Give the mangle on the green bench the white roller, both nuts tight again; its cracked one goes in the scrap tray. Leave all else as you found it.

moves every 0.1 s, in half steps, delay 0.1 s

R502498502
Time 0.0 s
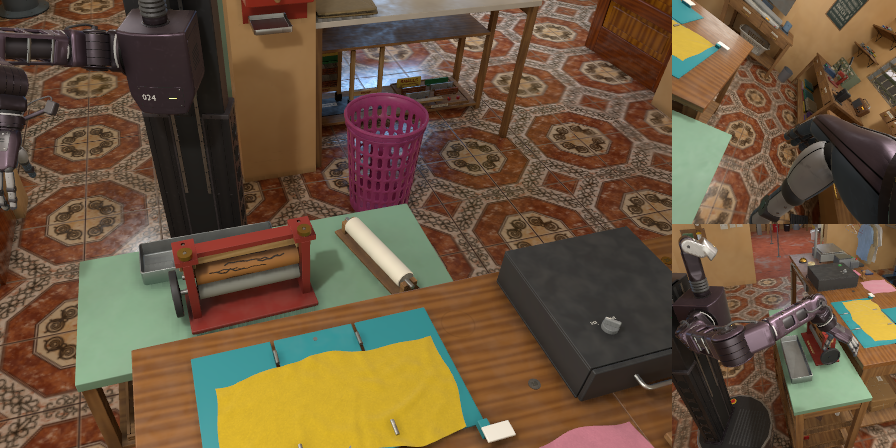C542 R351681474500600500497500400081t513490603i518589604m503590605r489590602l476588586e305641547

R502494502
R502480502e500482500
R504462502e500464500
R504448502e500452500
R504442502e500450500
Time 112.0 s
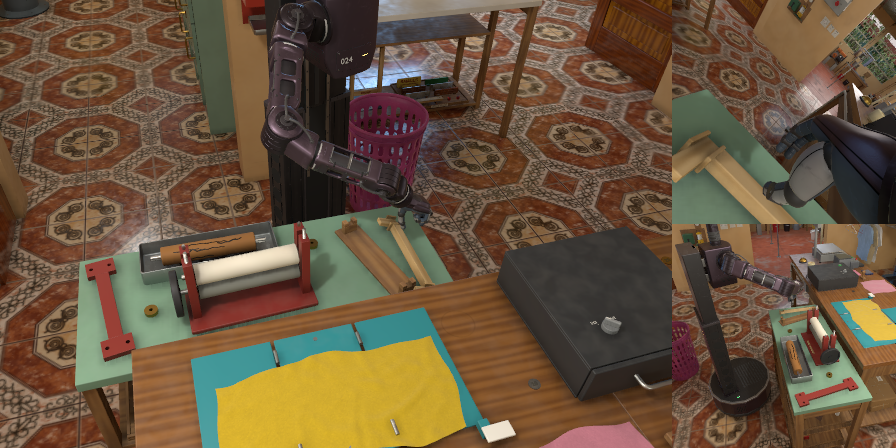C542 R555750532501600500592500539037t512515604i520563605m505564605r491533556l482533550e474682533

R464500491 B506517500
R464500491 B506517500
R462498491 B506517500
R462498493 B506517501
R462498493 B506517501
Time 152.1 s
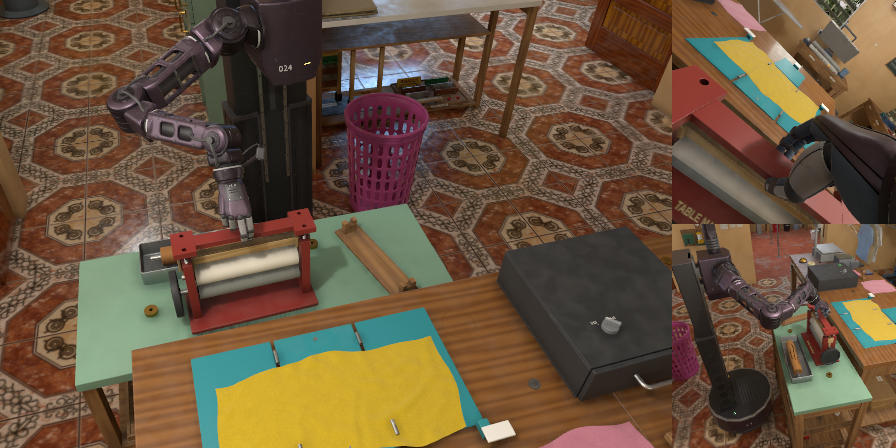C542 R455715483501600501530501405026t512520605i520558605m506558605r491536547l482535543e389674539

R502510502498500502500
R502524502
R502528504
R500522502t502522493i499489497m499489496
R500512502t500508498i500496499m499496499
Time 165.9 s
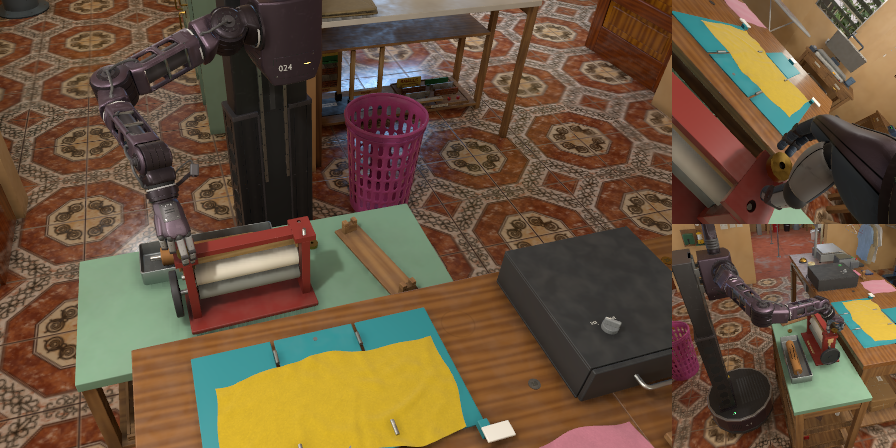C542 R426716468500600500543500410045t513510604i520568606m505568606r492534555l482534549e380665545

Rl500500501
Rr500500501
R500500504l501499501
R496500510
R487500518
R468498515
R452498511
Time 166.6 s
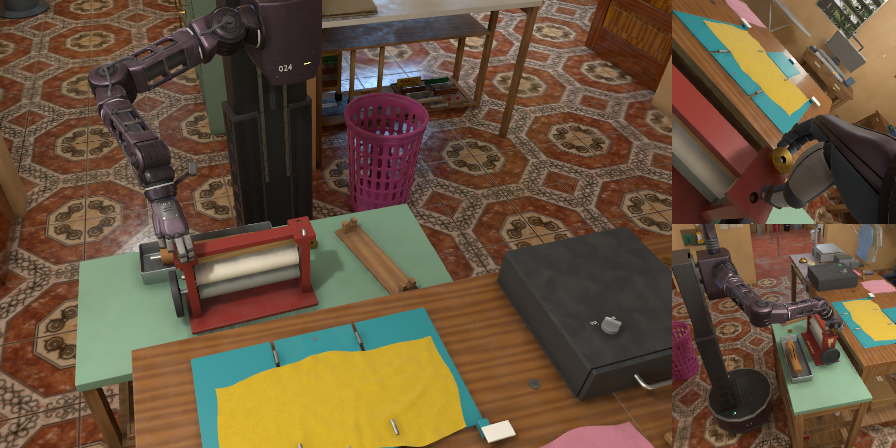C542 R423716470500600500543500410046t513511604i521571606m505568606r492534555l482533550e378663548

R451500523
R465500541i498491499
R498500556i499489499
R530498555i500488499
R557498538i501493500
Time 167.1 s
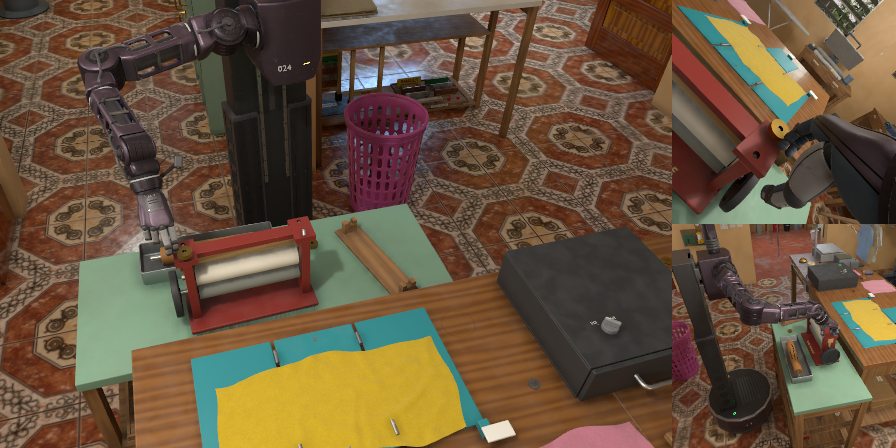C542 R418716479500600500543500410043t513511604i519565604m505568606r492534555l482533550e372657554

R564500512i501500500
R557504484i501503501
R537506461i500504501m502505500
R504506448m502507501
R472506445m501509501
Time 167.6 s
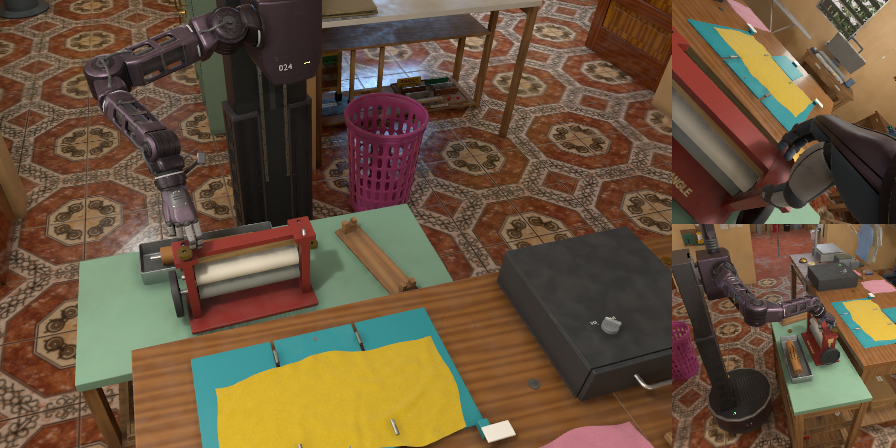C542 R428716476501600500544500410041t513511604i520567605m507562604r492534555l482533550e377663549

R445502460m500510501
R430502484m498503500
R443500518m497499500
R465498543i499493500m498496500
R502498556i500491500
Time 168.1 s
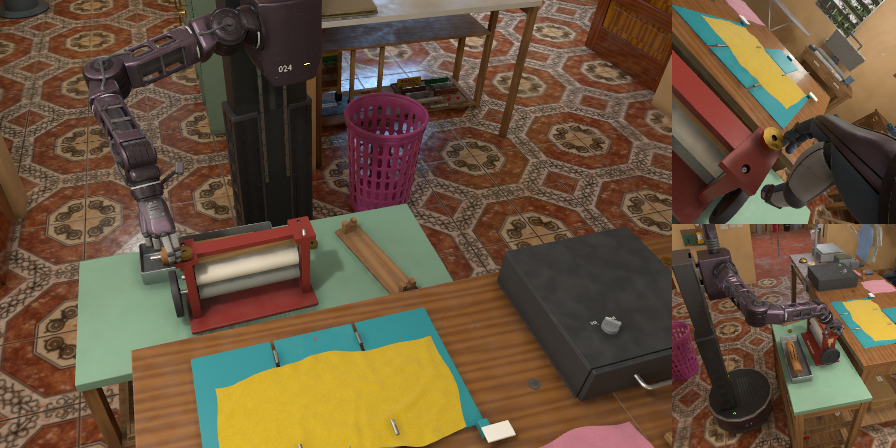C542 R416717473500600500543500410048t513511604i519573605m505571605r492534555l482533550e374660552

R532498555i501491499
R557500536
R560500510i501500500m500499500
R555504482i500503500
R537506459i500503501m502504501
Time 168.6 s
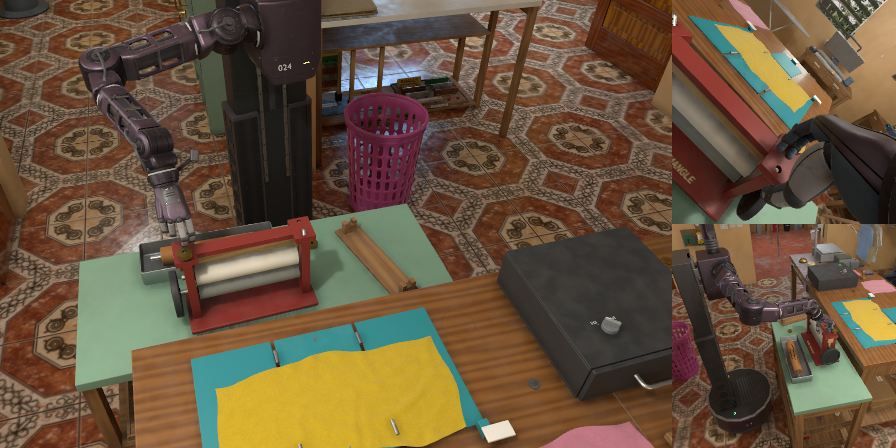C542 R426716480500600499543499410040t513511604i520565605m505562604r492534555l482533550e374660552

R504506448m501507501e527524469
R472506447m500509502e517508480
R443502462m500509502
R430502484m498503501
R443500518m498498500
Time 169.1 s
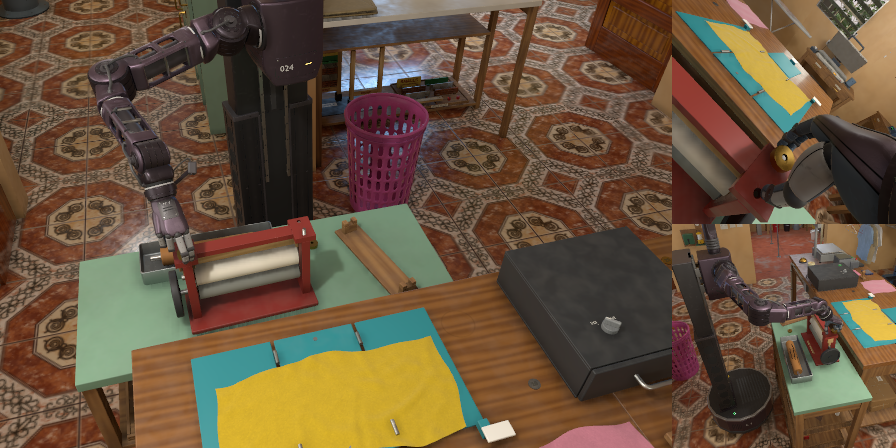C542 R421717470501600500544500410049t513511604i522574606m507572606r492534555l482533550e377662548

R465498543i498493499m499497499
R498498556i499490499m499496499
R530498555i500490499
R557498536i501494500
R562500510i501500500
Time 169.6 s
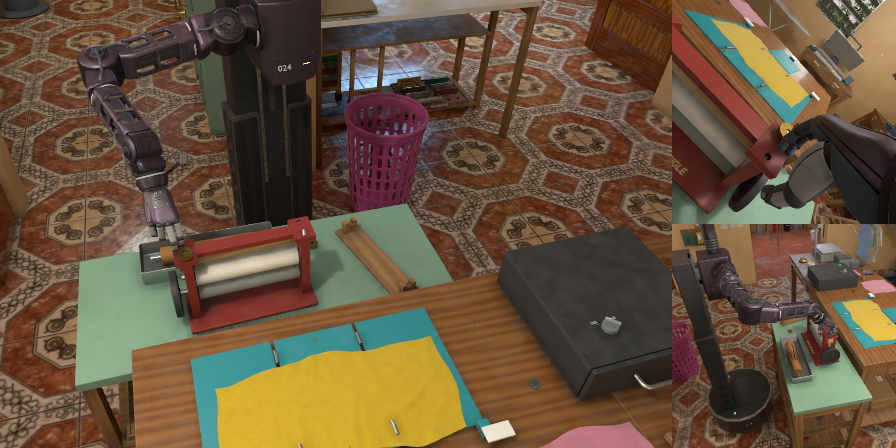C542 R420716480500600499543499409042t513511604i519564605m504566605r492534555l482533550e372657554

R557504482i501503501
R535506461m502505501
R502506448
R476504445m500508502
R475498453m499508502
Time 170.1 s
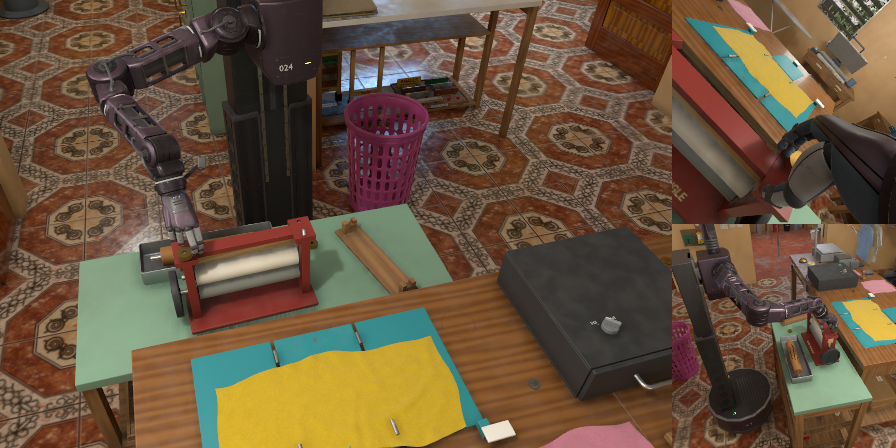C542 R427717473500600500544500410045t513511604i520567606m508570606r492534555l482533550e378663547

R489496468m497502500
R504492484m499498500
Rm499497499
hold
Rm500498499
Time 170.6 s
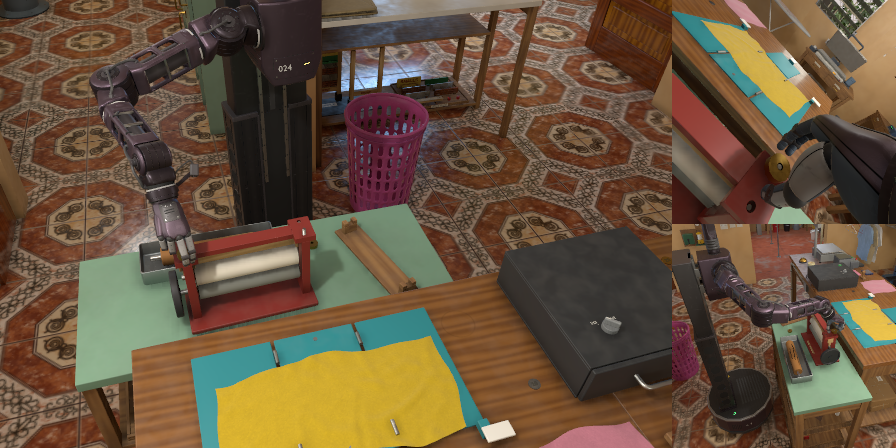C542 R426716468500600500543500410044t513511604i520567606m505569605r492534555l482533550e380665545

Rm500499500
hold
hold
R500500502
hold
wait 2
